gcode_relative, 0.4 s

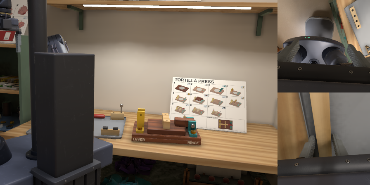R 515 -486 25, 0 0 -100, -60 80 0, 39. L 304 -53 404, 0 0 -100, 0 -100 0, 110. Base. Camera -739 433 436, 59 -78 -17, -79 -61 4

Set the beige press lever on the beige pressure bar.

T1 G91 G1 X-0.1 Y0.2 Z-3.2 A-0.4 B-0.1 C0.0 S0.3
